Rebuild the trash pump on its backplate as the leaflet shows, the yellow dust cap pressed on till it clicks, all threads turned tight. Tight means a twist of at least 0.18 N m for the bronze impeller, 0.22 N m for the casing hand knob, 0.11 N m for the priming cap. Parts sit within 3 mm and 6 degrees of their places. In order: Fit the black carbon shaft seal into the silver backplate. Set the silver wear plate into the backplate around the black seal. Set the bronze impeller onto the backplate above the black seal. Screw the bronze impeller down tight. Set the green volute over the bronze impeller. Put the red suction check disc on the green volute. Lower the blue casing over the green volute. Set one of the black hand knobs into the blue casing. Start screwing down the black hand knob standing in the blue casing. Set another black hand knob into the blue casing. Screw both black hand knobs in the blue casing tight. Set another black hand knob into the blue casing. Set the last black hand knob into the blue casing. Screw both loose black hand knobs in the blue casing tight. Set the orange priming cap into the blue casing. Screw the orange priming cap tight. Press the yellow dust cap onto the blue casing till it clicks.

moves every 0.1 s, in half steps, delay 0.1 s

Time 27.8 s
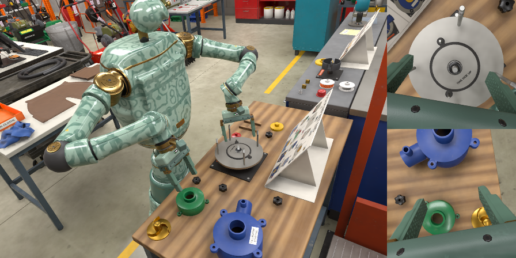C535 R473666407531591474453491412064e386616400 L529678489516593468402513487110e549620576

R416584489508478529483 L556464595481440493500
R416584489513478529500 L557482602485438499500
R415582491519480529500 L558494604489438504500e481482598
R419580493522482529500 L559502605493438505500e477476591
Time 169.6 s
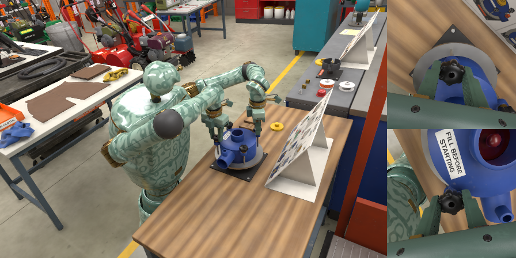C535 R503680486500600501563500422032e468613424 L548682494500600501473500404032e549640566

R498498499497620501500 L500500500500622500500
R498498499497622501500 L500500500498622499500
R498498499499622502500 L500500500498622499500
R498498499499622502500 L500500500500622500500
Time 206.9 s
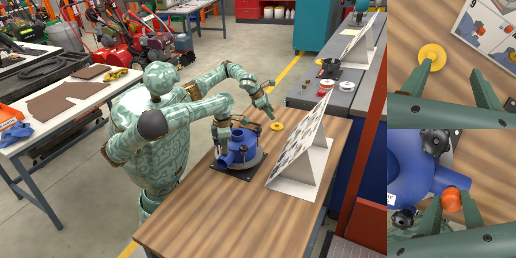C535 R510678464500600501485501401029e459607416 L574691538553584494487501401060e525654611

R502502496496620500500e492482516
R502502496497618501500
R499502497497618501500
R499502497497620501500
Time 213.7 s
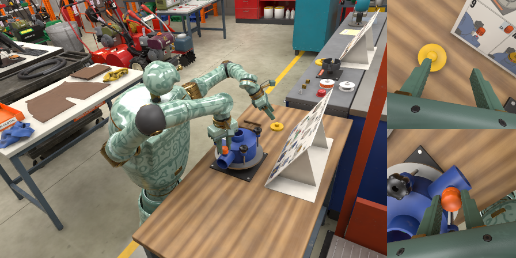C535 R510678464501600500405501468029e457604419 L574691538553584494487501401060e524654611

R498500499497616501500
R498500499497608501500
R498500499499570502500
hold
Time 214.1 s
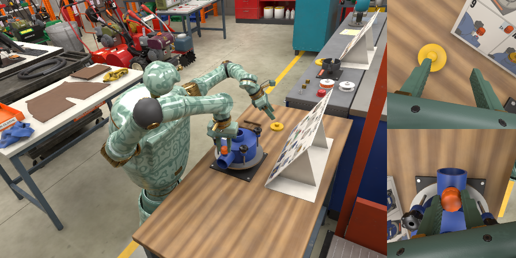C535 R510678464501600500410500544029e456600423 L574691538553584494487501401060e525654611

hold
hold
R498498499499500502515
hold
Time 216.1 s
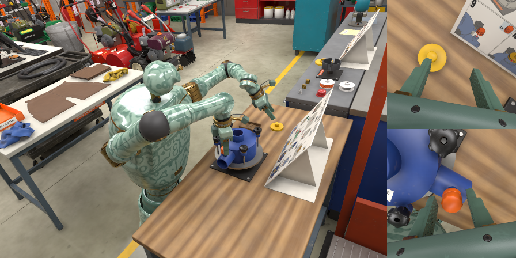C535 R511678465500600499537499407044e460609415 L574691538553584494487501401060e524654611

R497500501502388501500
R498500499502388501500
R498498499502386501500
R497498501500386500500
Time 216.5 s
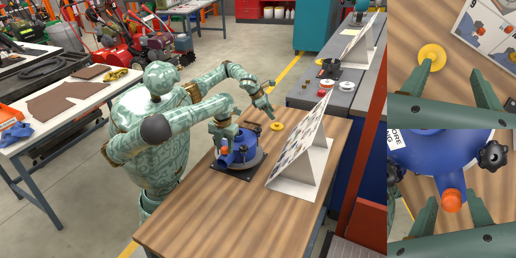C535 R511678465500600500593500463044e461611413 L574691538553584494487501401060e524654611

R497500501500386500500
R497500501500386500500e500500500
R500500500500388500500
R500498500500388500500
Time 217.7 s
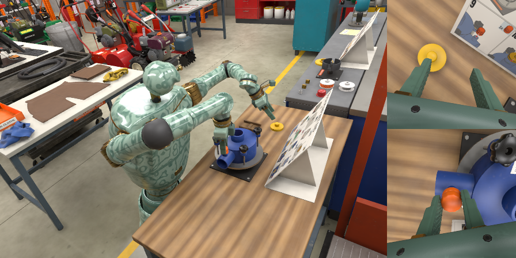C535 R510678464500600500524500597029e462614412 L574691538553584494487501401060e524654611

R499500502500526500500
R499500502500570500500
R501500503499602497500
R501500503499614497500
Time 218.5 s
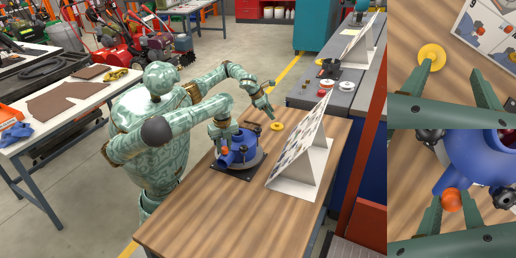C535 R510678465500600500600500508029e461612413 L574691538553584494487501401060e525654611

R502500501498616499500
R502500501498616499500
R502500501499616497500e496488509
R502500501499614497500
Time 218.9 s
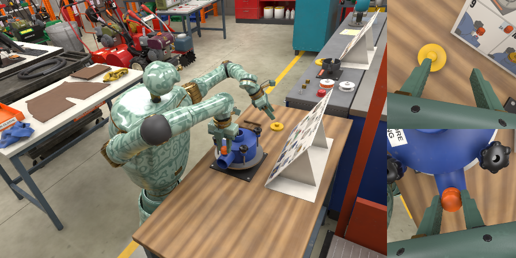C535 R510678464500600500573500432029e461610414 L574691538553584494487501401060e525654611

R502500501498614499500
R500500500498616499500
R500500500498616499500
R500500500496616498500
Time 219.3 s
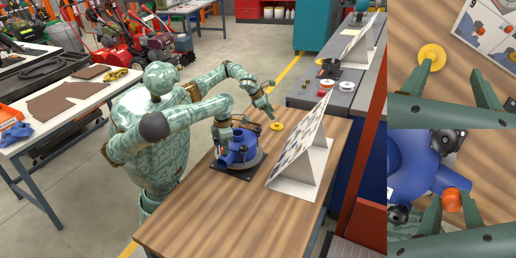C535 R511678464500600501499501400029e460609415 L574691538553584494487501401060e525654611

R500500500496614498500e493482514
R500500500496614498500
R500500500497616501500
R500500500497616501500
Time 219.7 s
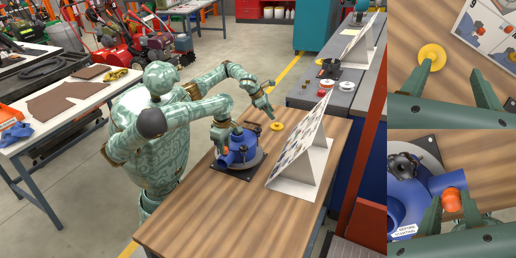C535 R511679464501600500426501433029e458606417 L574691538553584494487501401060e524654611

R500500500497616501500
R499500502497614501500e492482521
R499500502499614502500
R499500502499616502500
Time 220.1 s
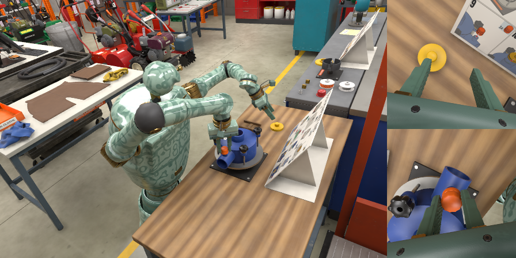C535 R510679464501600500400501509029e457603420 L574691538553584494487501401060e525654611

R499500502499592502500
R499500502500546500500
R500500500500512500500
hold
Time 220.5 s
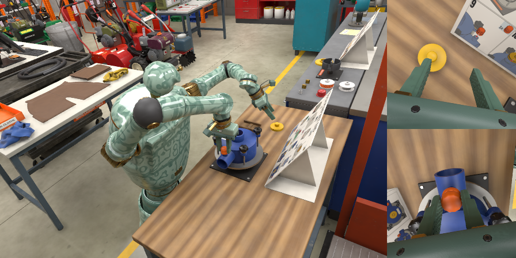C535 R510679464500600500412500548029e456601422 L574691538553584494487501401060e525654611

R500500500500500500500
R499500502500500500515
hold
hold
hold
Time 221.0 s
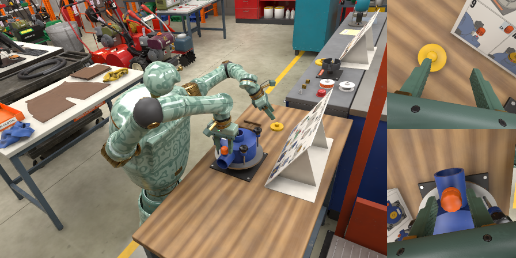C535 R510679464500600500413501548044e456601422 L574691538553584494487501401060e525654611

R500498500500476500500
R500498500500432500500
R500500500500400500500
R498500499502388501500
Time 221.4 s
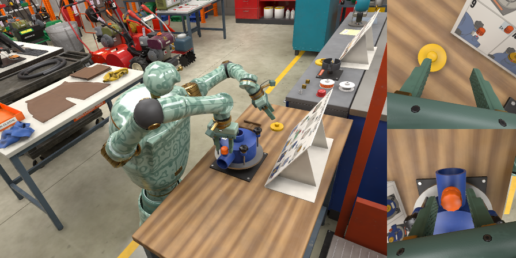C535 R511679464500600500402501519044e457603420 L574691538553584494487501401060e525654611

R498500499502386501500
R500498500500386500500
R500500500500386500500
R500498500500386500500e506508496
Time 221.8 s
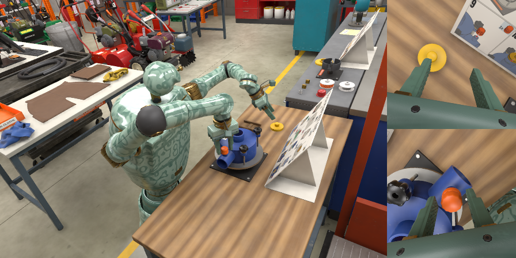C535 R511679464500600500419500442044e459607417 L574691538553584494487501401060e525654611

R500500500500388500500
R499498502500388500500
R499500502500386500500
R499500502500386500500
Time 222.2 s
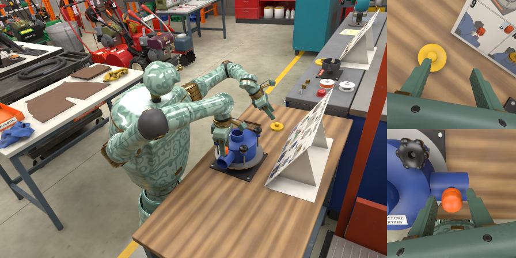C535 R511679464500600500487500401044e460608416 L574691538553584494487501401060e525654611

R499500502502386501500
R497498501502386501500
R498500499500388500500
R500498500500386500500
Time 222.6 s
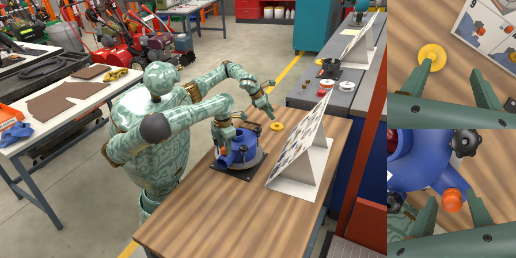C535 R511679465500600500563500423044e461611414 L574691538553584494487501401060e525654611

R499498502500386500500
R497500501502386501500
R497500501502388501500e501502498
R498500499500388500500
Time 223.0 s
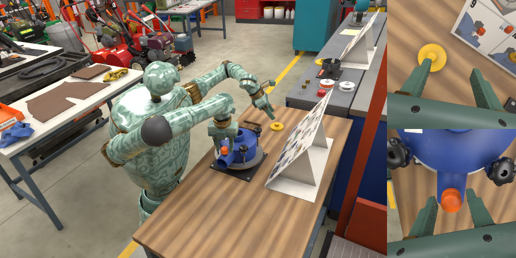C535 R510679465500600500600500493044e461612413 L574691538553584494487501401060e525654611

R497498501500386500500
R497498501500386500500
R498500499500386500500
R498500499499386502500
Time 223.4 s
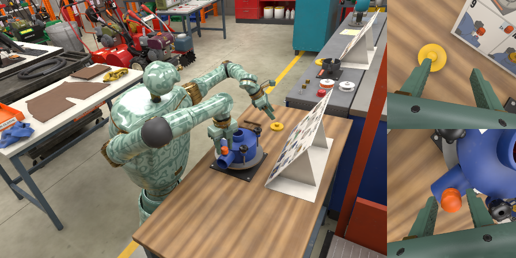C535 R510679465501600500573500568044e461613412 L574691538553584494487501401060e525654611

R500500500499408502500
R500498500500444500500
R498498499500474500460
R497498501500492500460
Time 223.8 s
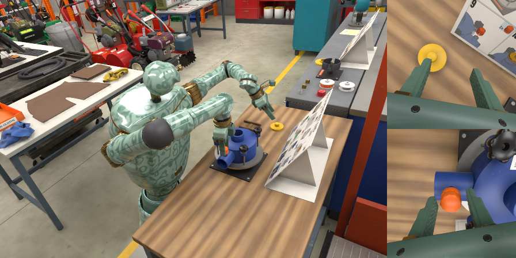C535 R510679464500600500526500597044e462614412 L574691538553584494487501401060e525654611

R499500502500498500464
hold
R499500502500524500500
R499500502500568500500
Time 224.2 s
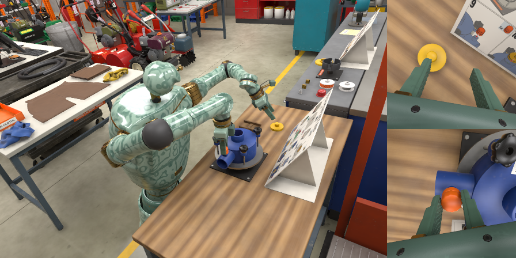C535 R510679464500600500525500597029e462614412 L574691538553584494487501401060e525654611

R499500502500600500500
R499500502500610500500e497492505
R499500502498610499500
R501500503498610499500
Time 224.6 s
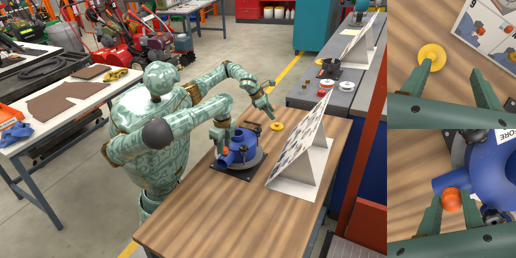C535 R510679464500600500581500558029e461613413 L574691538553584494487501401060e524654611

R501500503498610499500
R501500503498610499500
R501500503498610499500
R502500501498610499500
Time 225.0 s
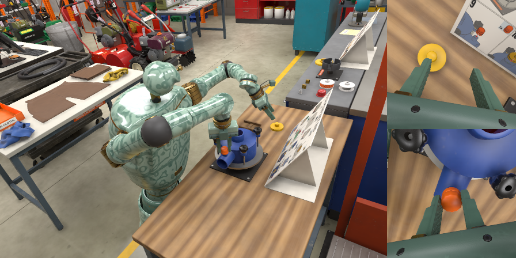C535 R510679464500600500599500483029e461612413 L574691538553584494487501401060e525654611

R502500501498612499500e496490507
R502500501498612499500
R500500500498610499500
R500500500498610499500
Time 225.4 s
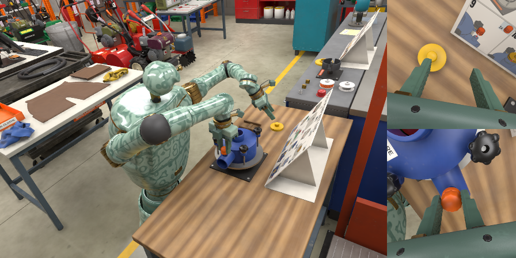C535 R510679464500600500557500418029e460610414 L574691538553584494487501401060e524654611

R500500500498610499500
R500500500498610499500e496486513
R500500500498612499500
R500500500498612499500
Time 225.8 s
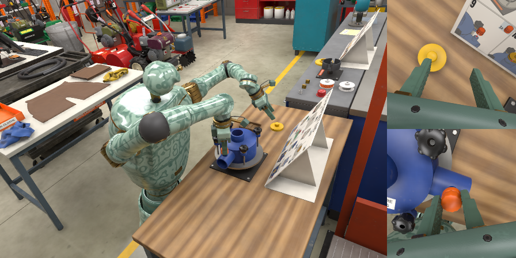C535 R511679464500600501481501402029e459608415 L574691538553584494487501401060e525654611

R500500500497610501500
R500500500497610501500
R500500500497610501500
R500500500497612501500
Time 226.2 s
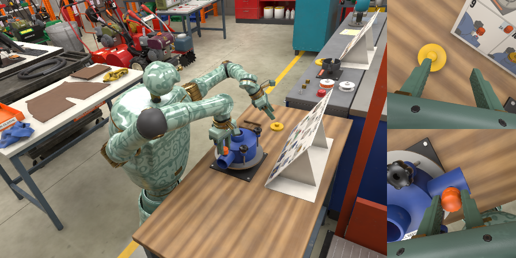C535 R510679464501600501417501445029e458606417 L574691538553584494487501401060e525654611

R500500500497612501500
R500500500497612501500e493480523
R499500502500598500500
R499500502500572500500
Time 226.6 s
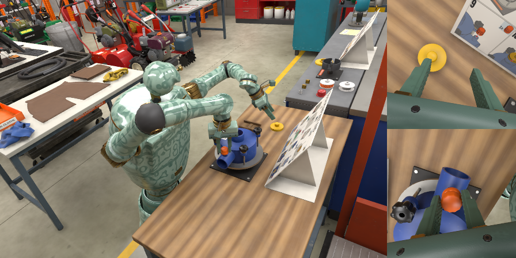C535 R510679464501600500402501519030e457603421 L574691538553584494487501401060e525654611

R500500500500546500500
R498500499500528500500
R498498499500516500500
hold
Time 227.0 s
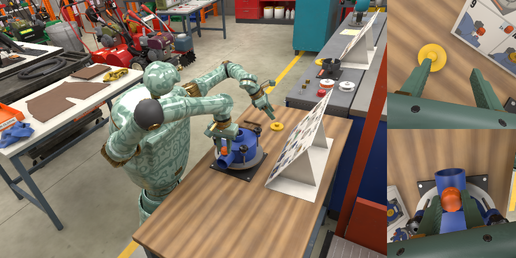C535 R510679464501600500411501546029e456602422 L574691538553584494487501401060e525654611

hold
hold
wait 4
R498498499500504500515
hold
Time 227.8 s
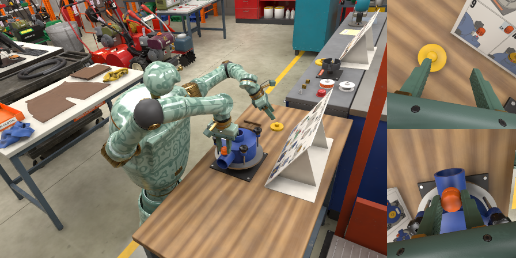C535 R510679464501600500412501547031e456602422 L574691538553584494487501401060e525654611

hold
hold
R500486500 L505504503499498502495
R500466500 L515514510499496502500
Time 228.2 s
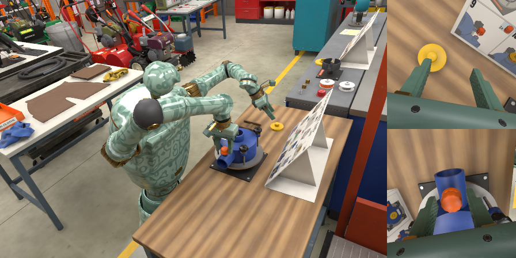C535 R510679464500600500413500549044e456601422 L574691538553584494487501401058e525654611

R496458489498486495500 L524526519501494503486
R491468469495462487500 L529534532500492504500
R486482448490438479506 L525534535500492504500
R483496436487420473500 L518528531501492503500
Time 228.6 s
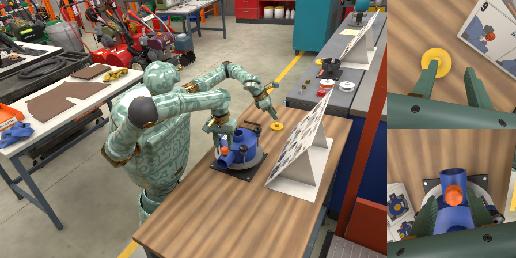C535 R509672460507600498406507532044e449598417 L580697543551586496492500400041e523656612

R483504431480410472508 L510518521
R484508434474406476500e445518430 L504508511500498500500
R485508437467408481505e453526432
R485510437461408483500e451524442
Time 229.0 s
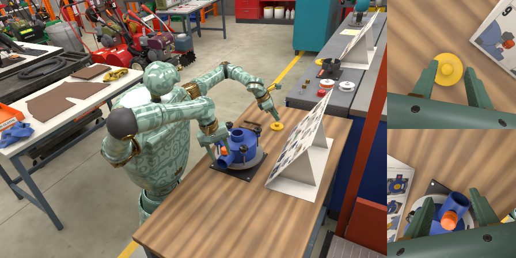C535 R506673446528596494409525467058e437602402 L582700547550587498495500400041e522656613

R482510433458410486500e446528442 L498498499
R478510431453412486500e442536442 L498498499
R480508432455422487500e440540446
R483506440462438490500e445542453
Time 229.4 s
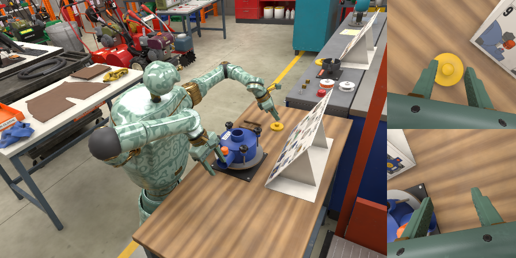C535 R502675432544589488451513414058e425609390 L582700547550587498495500400041e522656613

R488504456474460494500
R493502479
R497500496496496500500
hold
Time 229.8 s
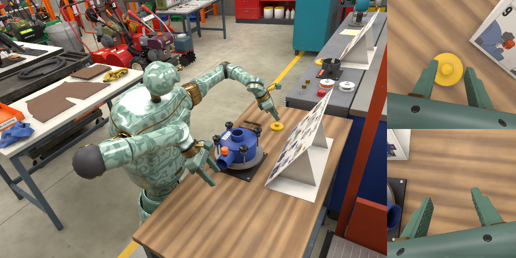C535 R500676424551585487474500403058e419613386 L581700547550586498495500400041e522656613

hold
L501516503
L503532504
L502542505
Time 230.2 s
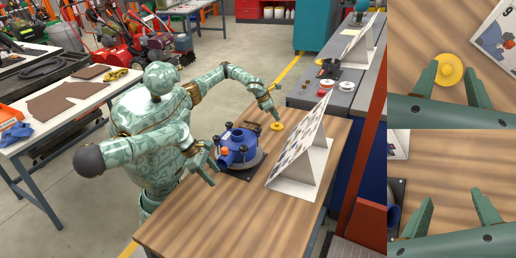C535 R500676424551585486474500403058e419612386 L582703547550587498495501400041e522657613

L501540503
L499536502
L500530500
L500518500
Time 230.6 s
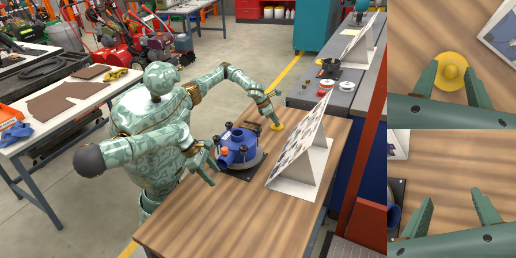C535 R500676425551585486474500403058e419612386 L582711547550587498495500400041e522657613

L498508499
hold
hold
L499498502500500500460
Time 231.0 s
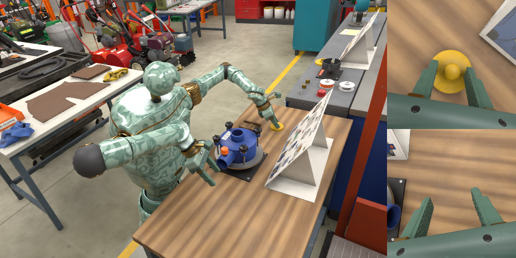C535 R500676425551585486474500403058e419612386 L582713547550587498495500400041e522657613

hold
hold
hold
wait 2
L498476499
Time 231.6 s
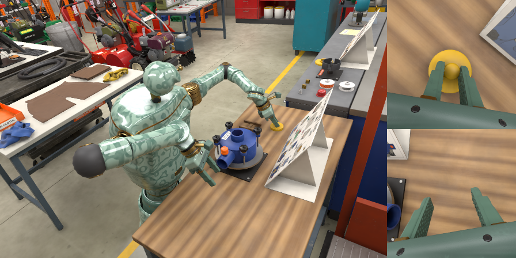C535 R500676425551585486474500403058e419612386 L582713548550587498495500400022e522657613

L498448499
L492418494
L487402487500502500500
L473396473499506502500
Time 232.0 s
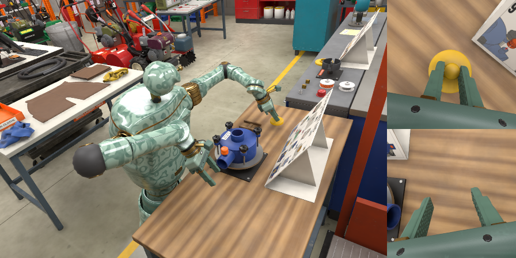C535 R500676425551585486474500403058e419612386 L581698546550586497494500400022e522656613

L463400462500506500500
L452408449500506500500e537470469
Re499496502 L444418441502506501500e539460461
L437428433502506501500e542450452
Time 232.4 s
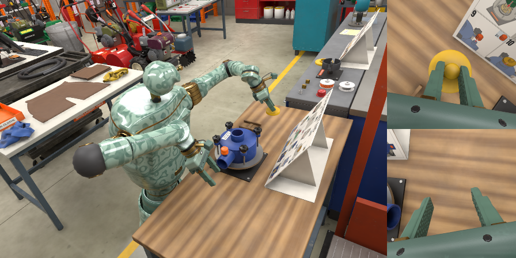C535 R500676425551585486474500403058e419612386 L572678536550587495490500401022e528650607

L433438429500506500500
L428446424500506500500
L426452423500506500500
L425458422502508501500
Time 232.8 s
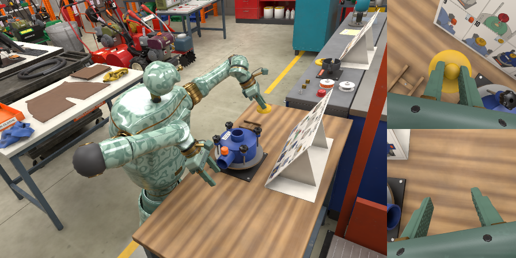C535 R500676425551585486474500403058e419612386 L557667521550586493486500401022e537639595

L424464420501508503500
L423472417499506502500
L421478416500506500500
L419486415500506500500
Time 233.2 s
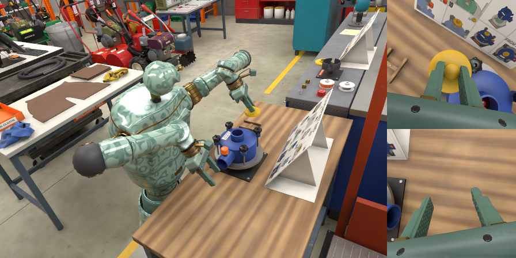C535 R500676425551585486474500403058e419612386 L541661504549587491481500402022e543627575

L421494416500506500500
L433508429
L449522446
L471532468499502502500
